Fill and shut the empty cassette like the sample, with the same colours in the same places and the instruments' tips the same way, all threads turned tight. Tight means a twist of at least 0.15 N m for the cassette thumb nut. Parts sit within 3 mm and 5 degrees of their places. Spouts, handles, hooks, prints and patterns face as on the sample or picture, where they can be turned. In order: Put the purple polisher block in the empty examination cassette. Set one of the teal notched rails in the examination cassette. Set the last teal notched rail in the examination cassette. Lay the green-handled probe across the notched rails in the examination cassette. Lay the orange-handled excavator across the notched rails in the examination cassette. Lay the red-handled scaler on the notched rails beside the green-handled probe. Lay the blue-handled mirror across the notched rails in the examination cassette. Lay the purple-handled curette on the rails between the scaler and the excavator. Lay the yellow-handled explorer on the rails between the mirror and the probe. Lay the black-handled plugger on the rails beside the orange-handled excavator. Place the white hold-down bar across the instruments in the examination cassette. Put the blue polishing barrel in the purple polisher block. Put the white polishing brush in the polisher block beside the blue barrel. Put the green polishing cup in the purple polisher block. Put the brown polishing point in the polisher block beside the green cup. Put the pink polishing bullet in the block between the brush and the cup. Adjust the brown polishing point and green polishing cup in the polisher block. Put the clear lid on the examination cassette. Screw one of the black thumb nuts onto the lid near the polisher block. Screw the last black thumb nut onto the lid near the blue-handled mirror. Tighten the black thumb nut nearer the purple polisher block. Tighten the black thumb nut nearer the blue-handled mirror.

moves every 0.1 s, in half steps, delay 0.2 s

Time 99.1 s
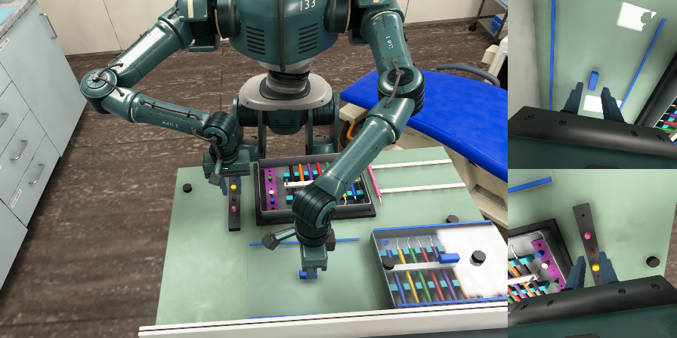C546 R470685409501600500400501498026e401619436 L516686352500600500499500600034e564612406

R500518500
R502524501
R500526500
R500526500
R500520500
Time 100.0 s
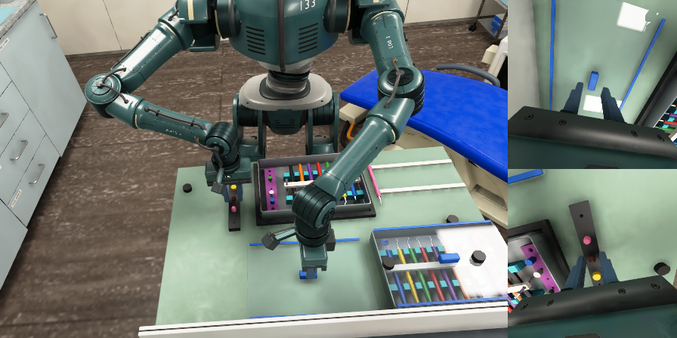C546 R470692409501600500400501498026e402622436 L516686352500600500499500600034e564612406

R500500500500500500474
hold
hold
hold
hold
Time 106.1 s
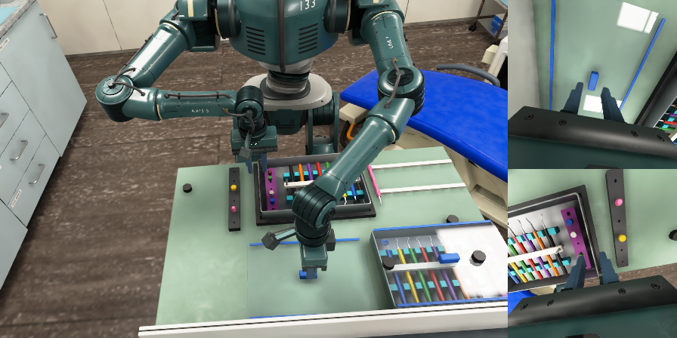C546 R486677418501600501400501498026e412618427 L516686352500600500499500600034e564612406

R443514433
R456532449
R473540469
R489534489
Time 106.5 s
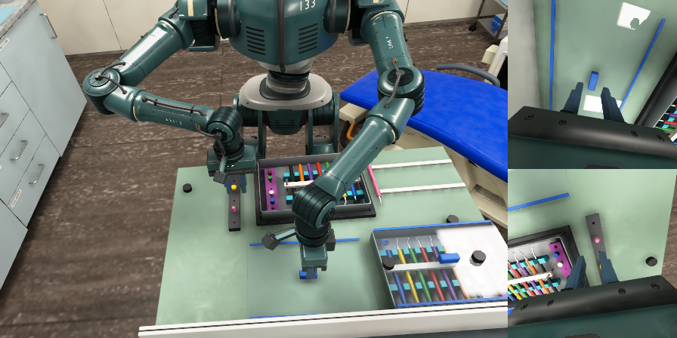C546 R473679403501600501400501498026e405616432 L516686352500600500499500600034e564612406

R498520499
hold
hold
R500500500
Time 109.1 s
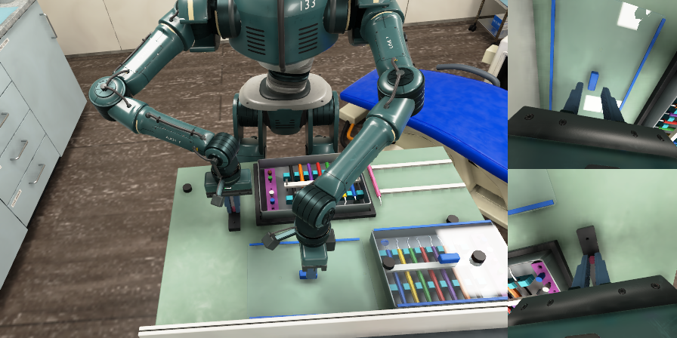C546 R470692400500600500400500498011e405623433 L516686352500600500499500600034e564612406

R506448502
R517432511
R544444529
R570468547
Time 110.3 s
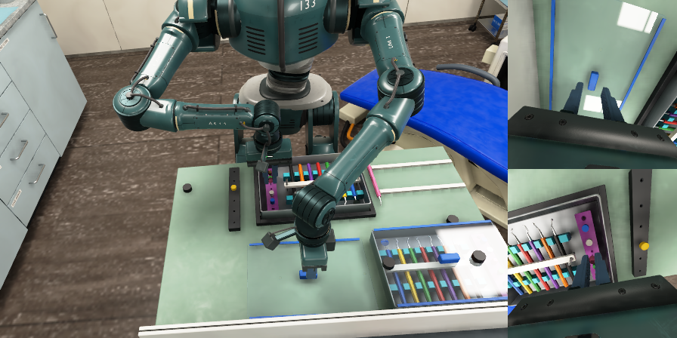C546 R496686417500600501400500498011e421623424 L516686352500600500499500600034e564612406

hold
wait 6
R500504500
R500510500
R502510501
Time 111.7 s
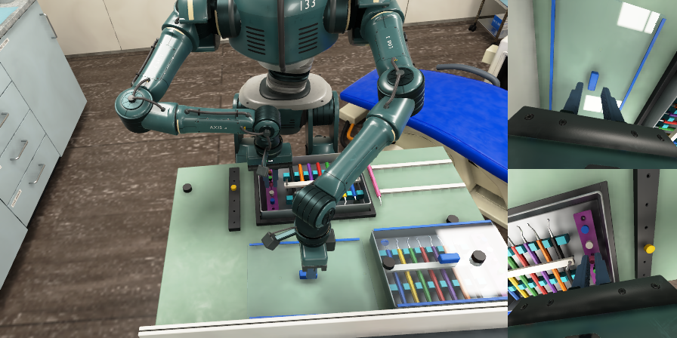C546 R496689417500600501400500498011e422626424 L516686352500600500499500600034e564612406

R500512500500502500500e501500498
R500508500
R500502500
hold
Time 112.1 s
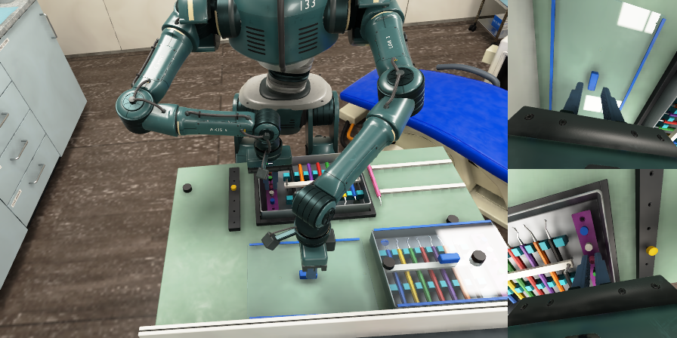C546 R496691417500600501400500499011e422626424 L516686352500600500499500600034e564612406

hold
R500500500500500500510
R500500500500500500503
hold
hold
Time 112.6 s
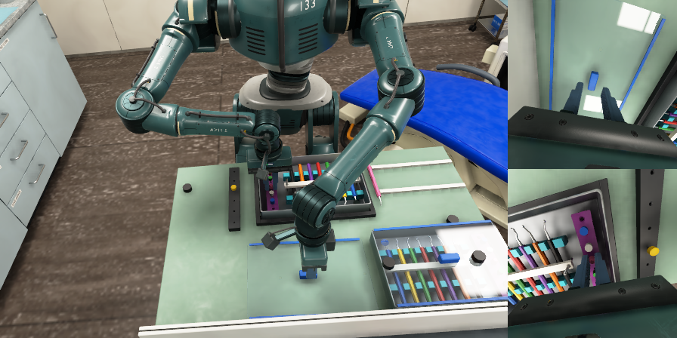C546 R496692417500600501400500499011e422626424 L516686352500600500499500600034e564613406

hold
hold
R500500500500500500506
hold
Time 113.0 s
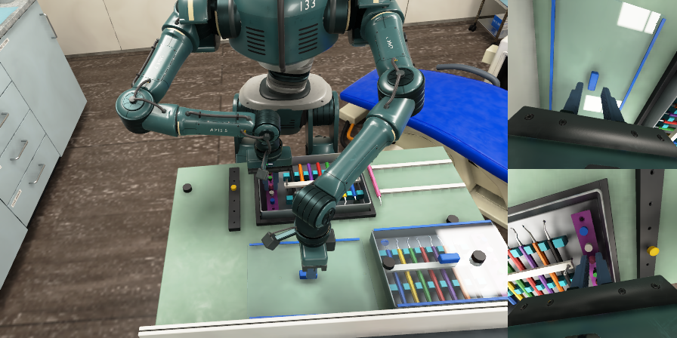C546 R496692417500600501400500499014e422626424 L516686352500600500499500600034e564613406

hold
hold
hold
hold
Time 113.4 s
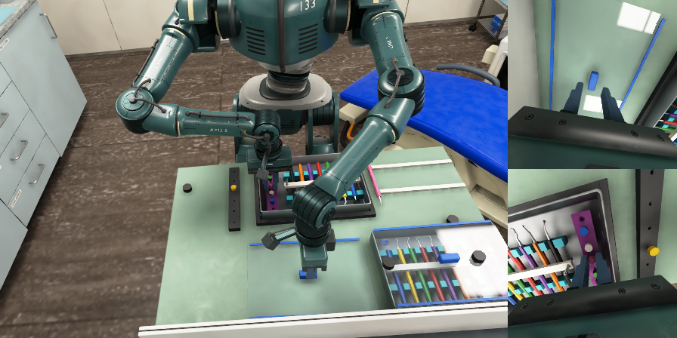C546 R496692417500600501400500499014e422626424 L516686352500600500499500600034e564613406

R500494500
R500484500
R503470500500508500521
R506458499500524500500
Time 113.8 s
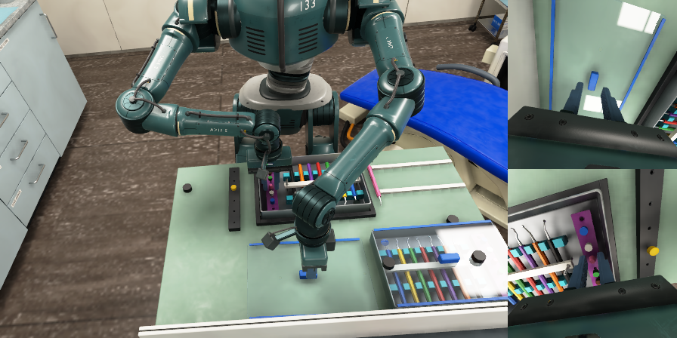C546 R496691417500600501400500499020e422626424 L516686352500600500499500600034e564613406

R512462501500546500500
R517480501500572500500
R522496501502590501500
R522500501502594501500
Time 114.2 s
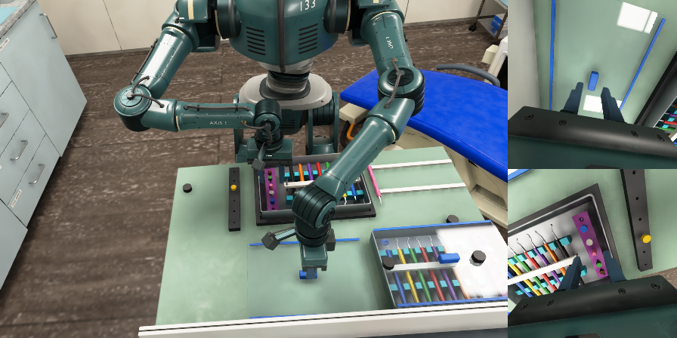C546 R497684417500600500401500517041e422624423 L516686352500600500499500600034e564613406

R522500501500594500500
R523500500498594499500e521516499
R520500500500590500500
R518498499500580500500
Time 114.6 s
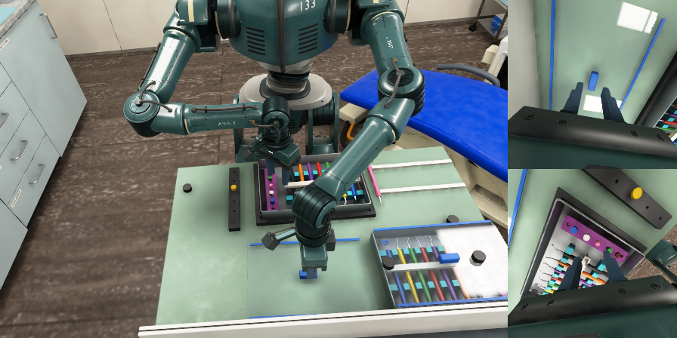C546 R502683417500600501435499576041e427628423 L516686352500600500499500600034e564613406

R516500499500564500500
R510500500500542500500
R504500501500522500500
R500500500500508500500
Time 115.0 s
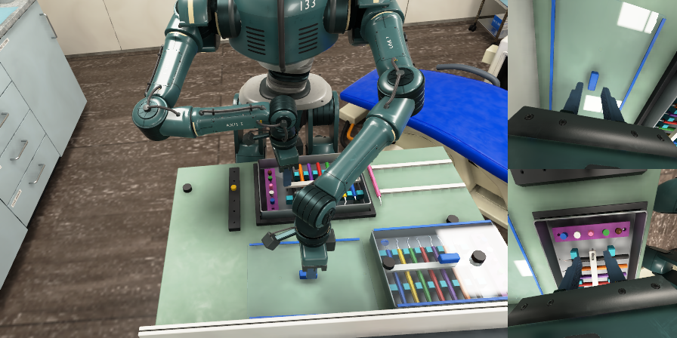C546 R505683417500600501488499599041e431632423 L516686352500600500499500600034e564612406

R500500500
hold
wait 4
R498502503500512500481
R494502508500526500500
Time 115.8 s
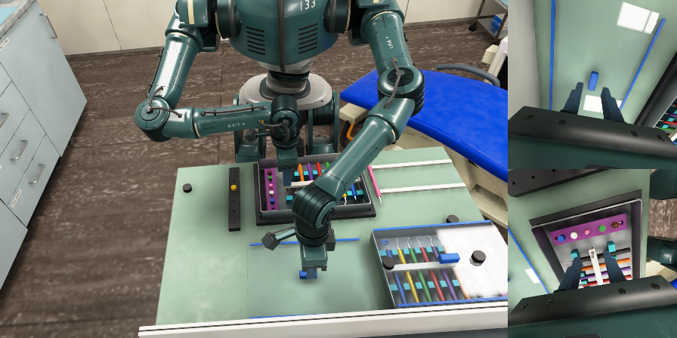C546 R506683417501600501498499600041e431633423 L516686352500600500499500600034e564612406

R486504515500548500500
R483504519500570500500
R480506525500588500500
R476506527500596500500
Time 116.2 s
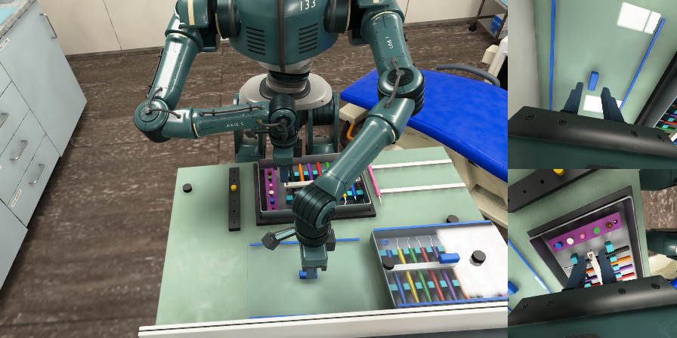C546 R505683419500600501518499598022e430635425 L516686352500600500499500600034e564612406

R476506527500600500500e480528525
R476508527502600501500e478514519
R478506526502592501500e479504514
R480506523500580500500e482510517
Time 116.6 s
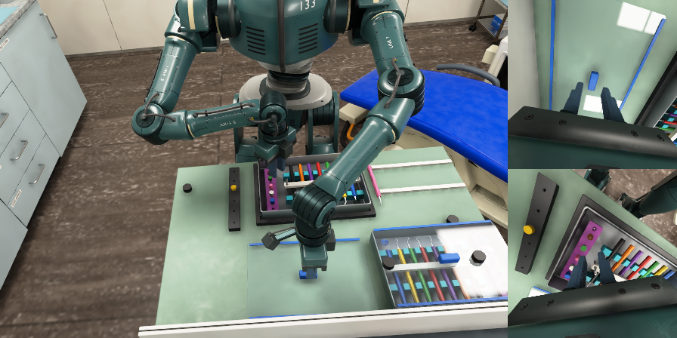C546 R500685424501600501577499564022e425641430 L516686352500600500499500600034e564612406

R487504517500558500500
R491502511500536500500
R496500505500518500500
hold
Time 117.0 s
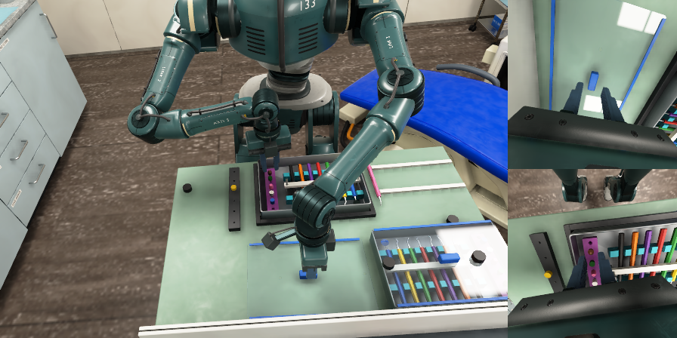C546 R495686429501600501599499510022e421643433 L516686352500600500499500600034e564612406

hold
hold
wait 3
R502506501497500500500
R502512501493500500500
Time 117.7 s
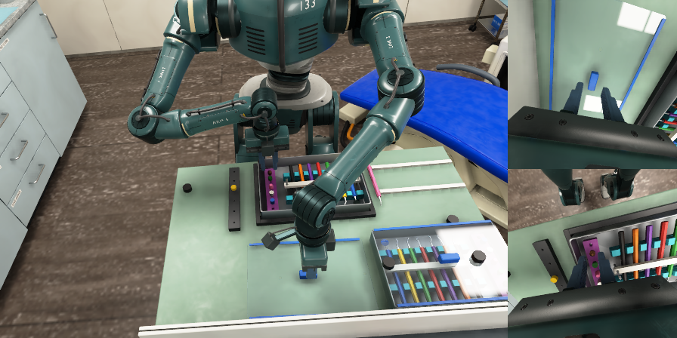C546 R495686430501600501600499502022e421644434 L516686352500600500499500600034e564612406

R500518503492500501500
R500520503493500500500
R502520501496500499500
R498518499
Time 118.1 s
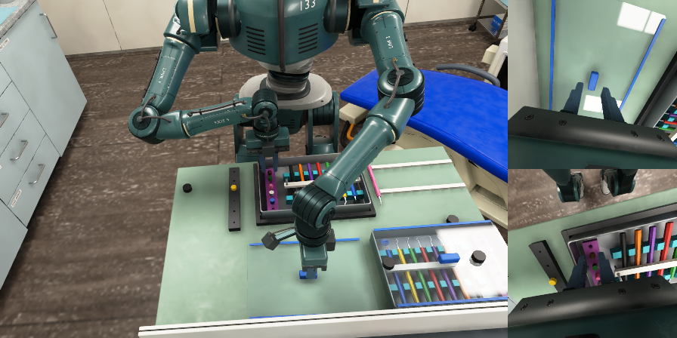C546 R495689430500600496600500502022e421645435 L516686352500600500499500600034e564612406

hold
R500504500
hold
hold
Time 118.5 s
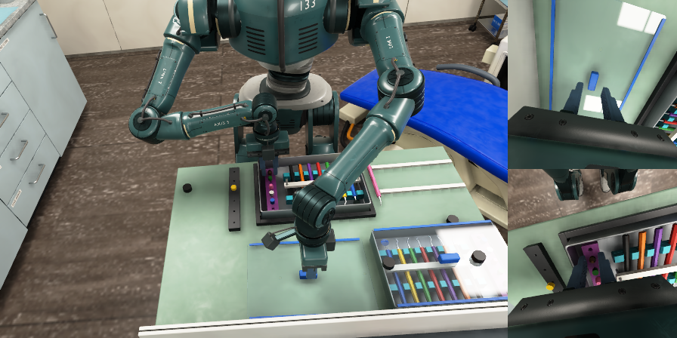C546 R495692430500600494600500502022e420647436 L516686352500600500499500600034e564612406

R500500500500500500478
hold
hold
hold
hold
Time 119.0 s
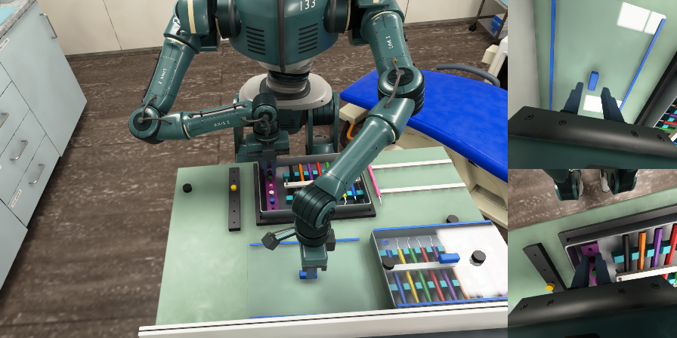C546 R495692430500600495600500502011e420647436 L516686352500600500499500600034e564612406

hold
R500500500503500500500
R500500500507500500500
R500500500507500500500
R501500498506500499500
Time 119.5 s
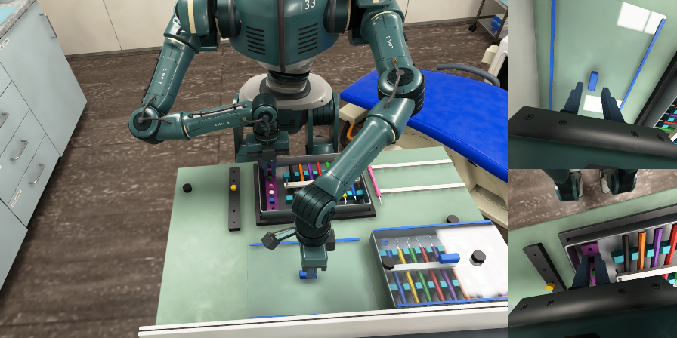C546 R495692430501600496600499502010e420647436 L516686352500600500499500600034e564612406

R501500498506500499500
hold
R498500499502500501510
R498500499500500500503
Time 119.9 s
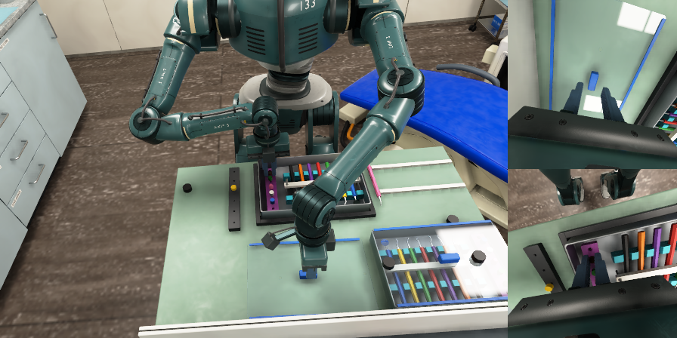C546 R495692430501600501600499502010e421647436 L516686352500600500499500600034e564612406

R500500500
hold
hold
hold
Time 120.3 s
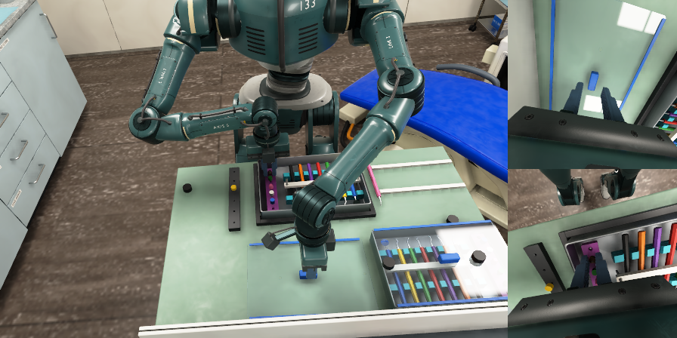C546 R495692430501600501600499502013e421646436 L516686352500600500499500600034e564612406

R500500500500500500506
hold
hold
hold
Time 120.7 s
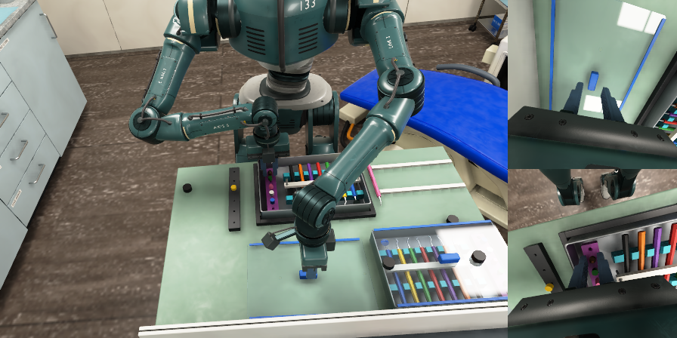C546 R495692430501600501600499502019e421647436 L516686352500600500499500600034e564612406

R500498500
R500490500
R500480500
R500474500
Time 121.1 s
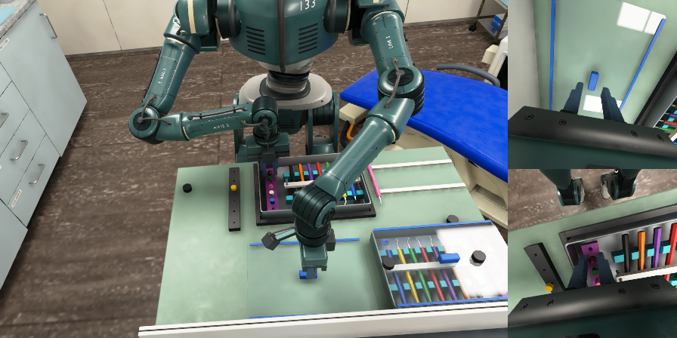C546 R495692430501600501600499502019e421646436 L516686352500600500499500600034e564612406

R500476500
R500486500
hold
hold
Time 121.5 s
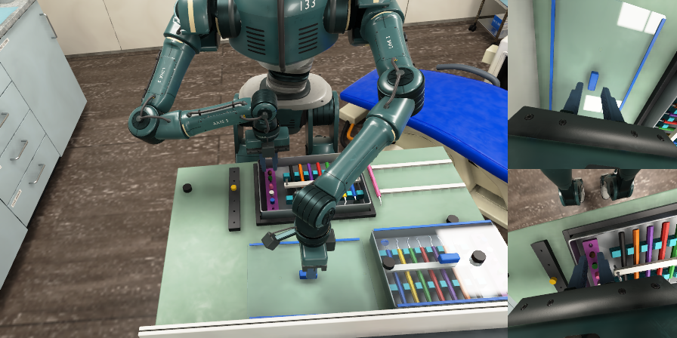C546 R495687430501600501600499502019e421645435 L516686352500600500499500600034e564612406

R500500500
R500500497500500500503
R500498487
R501498476
R500498470
R501498473
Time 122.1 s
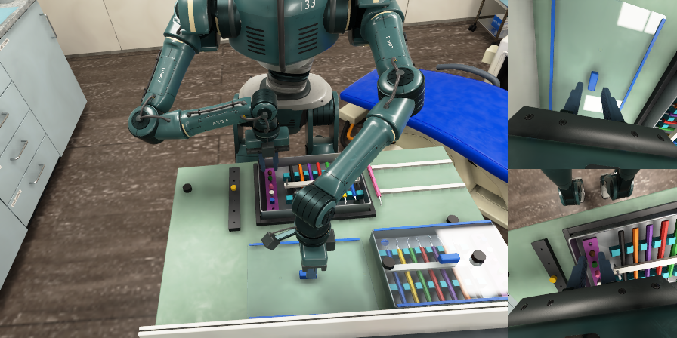C546 R495686429501600501600499502022e421645434 L516686352500600500499500600034e564612406

R501498483
R500500493
hold
hold
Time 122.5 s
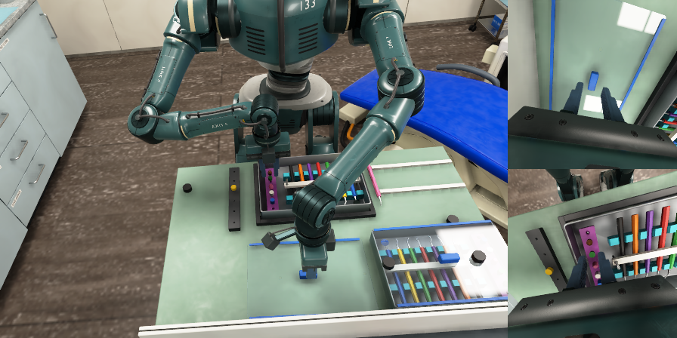C546 R495686423501600501600499502022e421643433 L516686352500600500499500600034e564612406

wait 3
R500502503497500500500
R500506503494500501500
R500510503489500501500
R500514503484500501500
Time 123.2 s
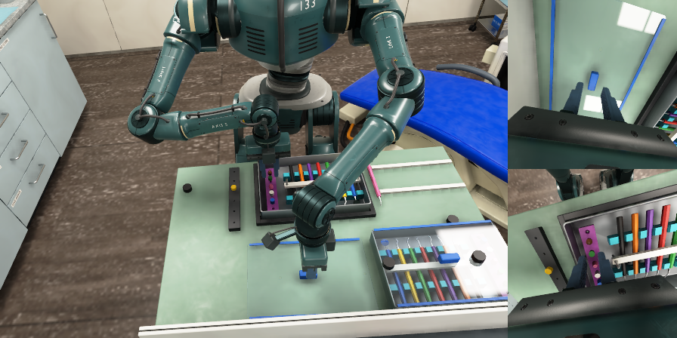C546 R495686423501600500600499502022e421643433 L516686352500600500499500600034e564612406

R500516503488500499500
R500516500493500500500
R500516500
R500516500
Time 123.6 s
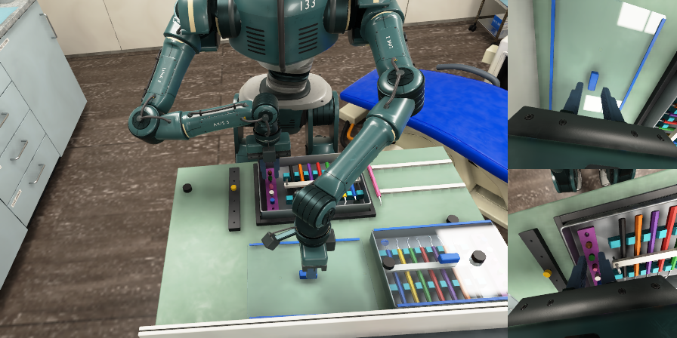C546 R495689424501600491600500502022e421645434 L516686352500600500499500600034e564612406

hold
hold
hold
R500500500500500500478
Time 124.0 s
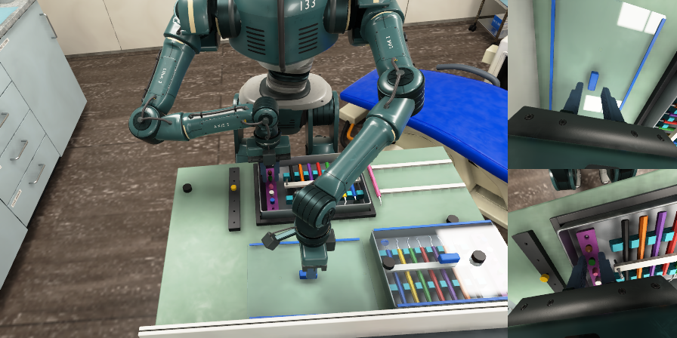C546 R495692424500599490600500502022e421646435 L516686352500600500499500600034e564612406

hold
hold
hold
hold
hold
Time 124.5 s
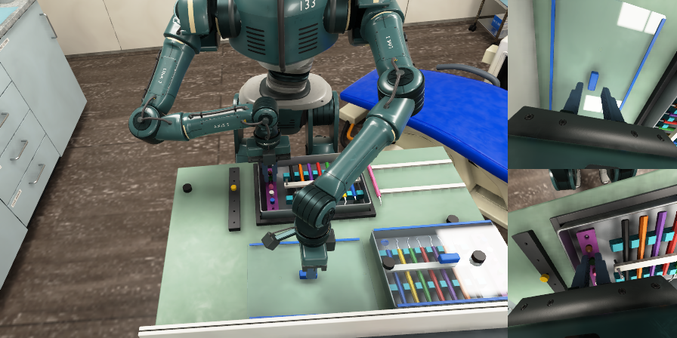C546 R495692424500599490600500502011e421646435 L516686352500600500499500600034e564612406

hold
R500500497503500500500
R500500497508500499500e499492494
R501500498513500500500
R501500498513500500500
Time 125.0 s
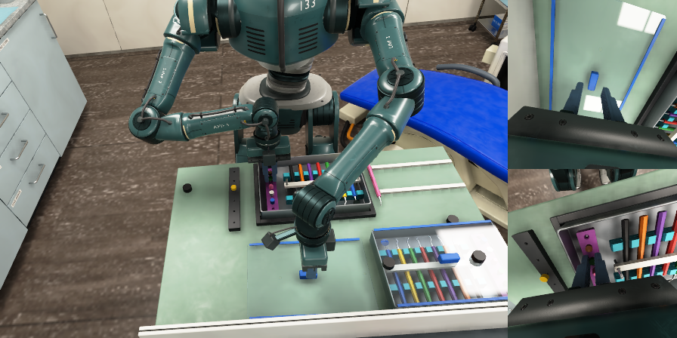C546 R495692424501600492600500502010e421646435 L516686352500600500499500600034e564612406

R500500500510500500500
R500500500507500500500
hold
R500500500500500500510
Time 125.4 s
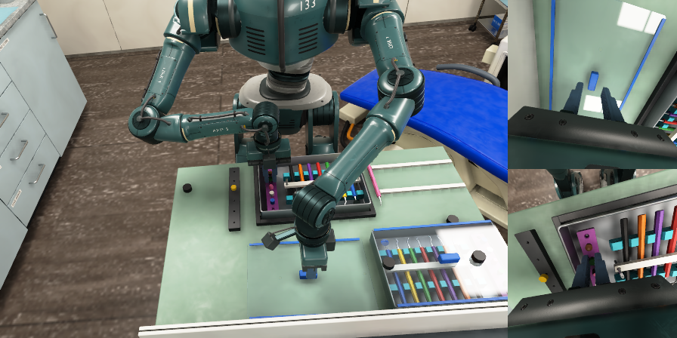C546 R495692423501600500600499502010e421645434 L516686352500600500499500600034e564612406

R500500500500500500503
hold
hold
hold
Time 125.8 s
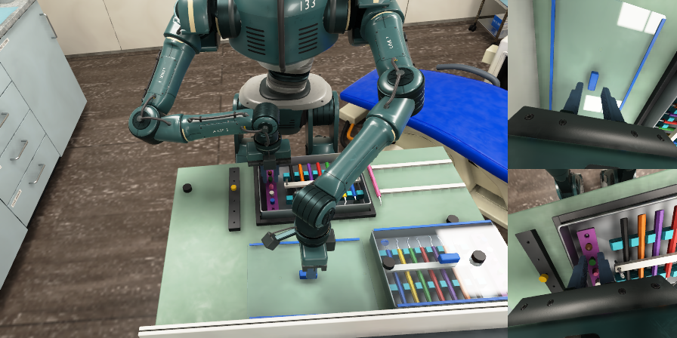C546 R495692423500600501600500502016e421645434 L516686352500600500499500600034e564612406

hold
R500500500500500500506
hold
hold
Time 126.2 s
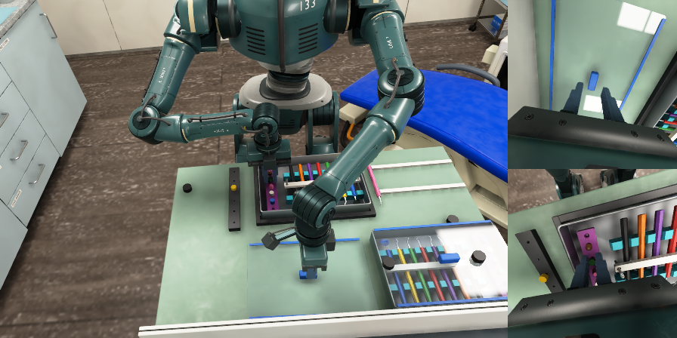C546 R495692423500600501600500502013e421645434 L516686352500600500499500600034e564612406

hold
R500494500
R500484500
R503470500500492500521
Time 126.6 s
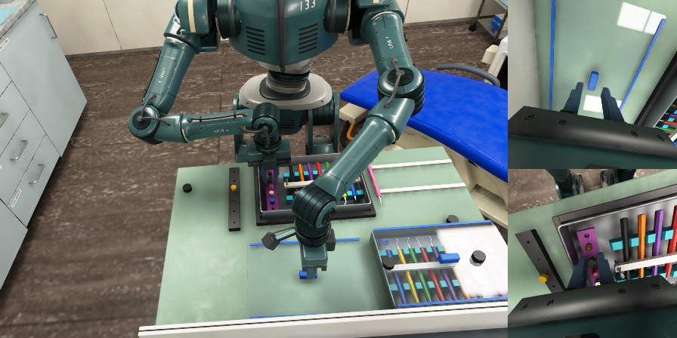C546 R495692423500600501600500502019e421645434 L516686352500600500499500600034e564612406

R505458496500476500500
R510464493500454500500
R519480489500428500500
R521494486500412500500
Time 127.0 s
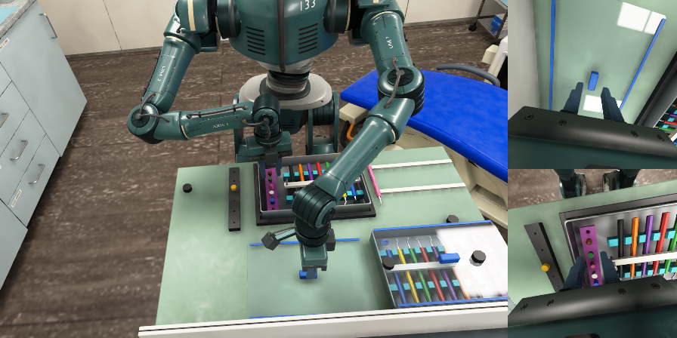C546 R496685423501600501599499515034e422642432 L516686352500600500499500600034e564612406

R521500486500406500500
R523500487500406500500
R523498487500406500500
R520500487500410500500
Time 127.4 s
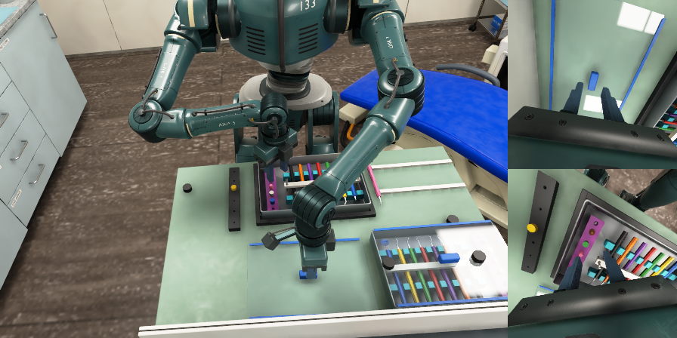C546 R501683420500600501569499572040e426636427 L516686352500600500499500600034e564612406

R519500489501420498500
R515500491501438498500
R509498495498458499500
R505500496498476499500
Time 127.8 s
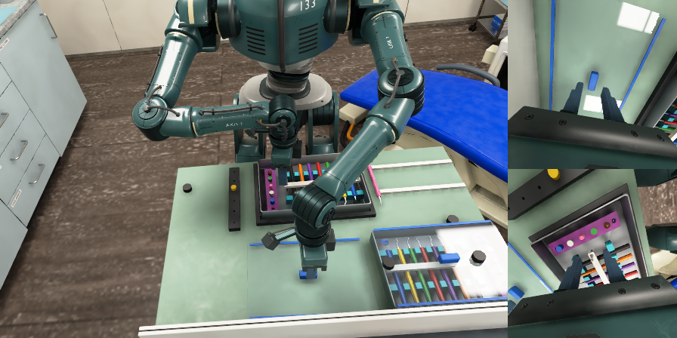C546 R505683418500600502514498599040e430632423 L516686352500600500499500600034e564612406

hold
R500500500
hold
hold
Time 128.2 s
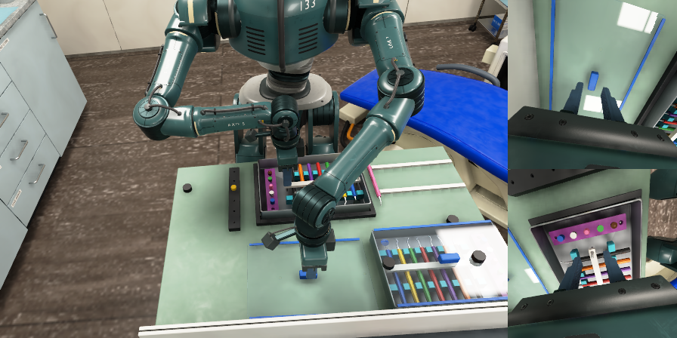C546 R506683417501600501498499600040e431630422 L516686352500600500499500600034e564612406

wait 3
R498502503500488500482
R492502507500474500500
R487502513500450500500e488484499
R484504521500430500500e484480498
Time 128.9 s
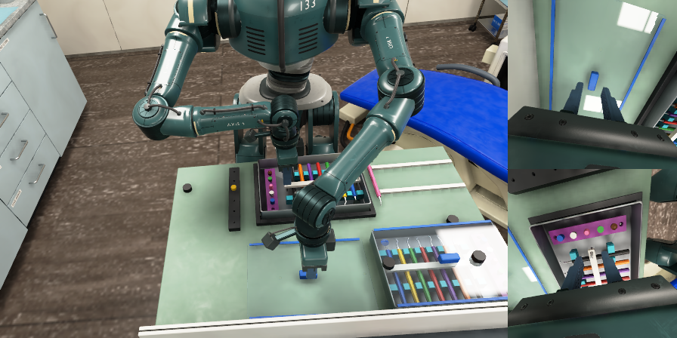C546 R506683418501600501492499600030e431630422 L516686352500600500499500600034e564612406

R479506524500414500500
R476506527500404500500
R475506529500400500500
R476506527500400500500
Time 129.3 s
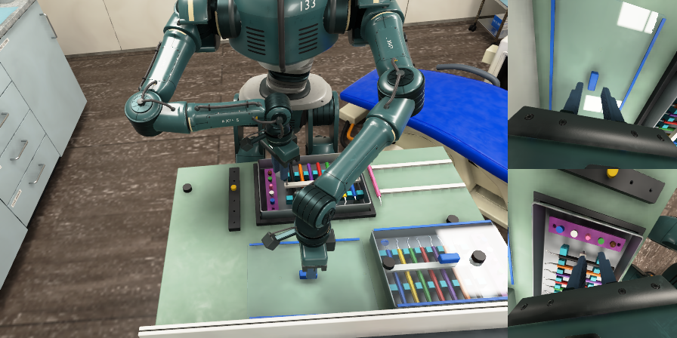C546 R502684422500600501441500581022e427627422 L516686352500600500499500600034e564613406

R478506526500408500500
R480506523500420500500
R486504515500442500500
R493502510500464500500
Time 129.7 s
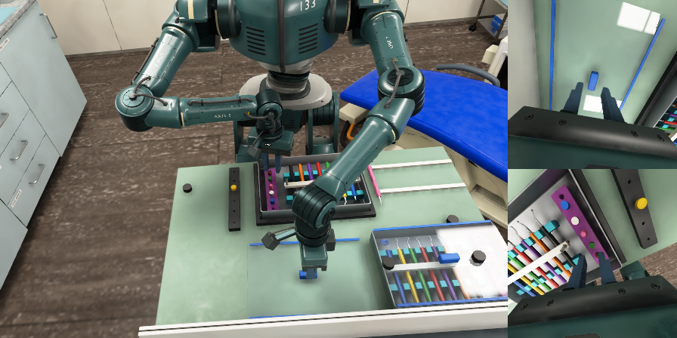C546 R497686428500600501403500522022e422623423 L516686352500600500499500600034e564613406

R496500505500482500500
R499500502
hold
hold
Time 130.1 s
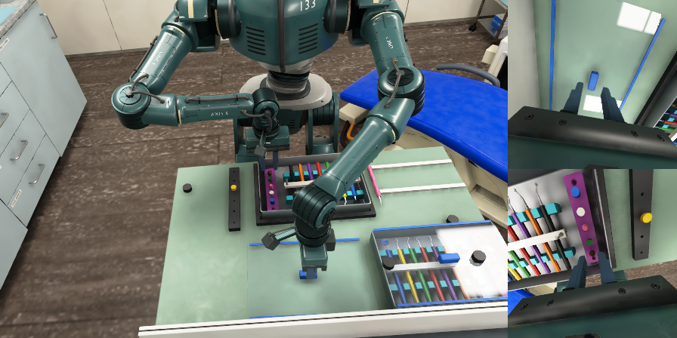C546 R495686430500600500400500498022e421622423 L516686352500600500499500600034e564613406

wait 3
R500506500503500500500
R501514498504500501500
R500520497504500501500
R500522500503500500500
R500520500
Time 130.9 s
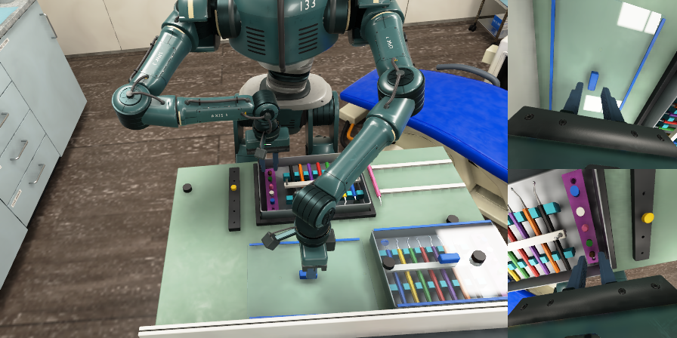C546 R495687429500600502400500499022e421622423 L516686352500600500499500600034e564613406

R500516500
hold
R500502500
hold
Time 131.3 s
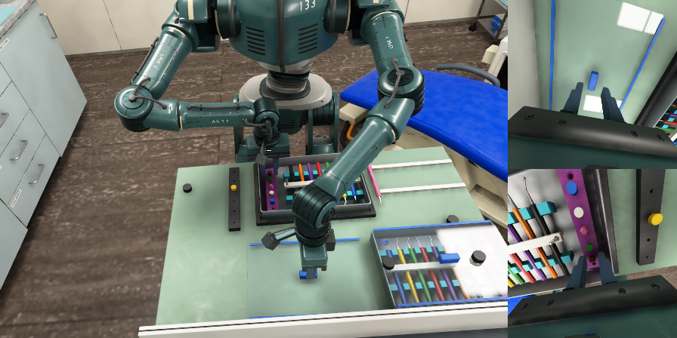C546 R495692429500600504400500499022e421625424 L516686352500600500499500600034e564613406

hold
R500500500502500501478
hold
R500500500500500500500
hold
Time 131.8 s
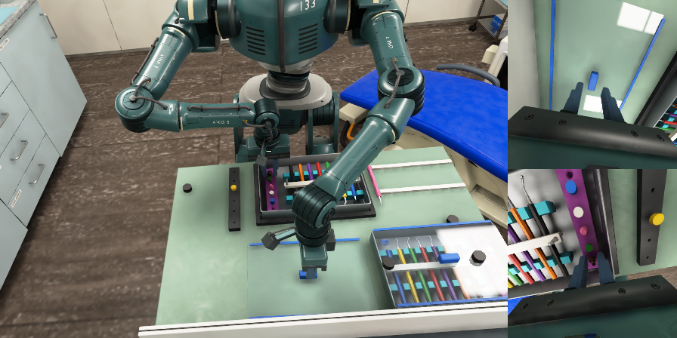C546 R495692429500600504400500499015e421625424 L516686352500600500499500600034e564613406

hold
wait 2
R500500500498500499500
R500500500497500500500
R500500500497500500500
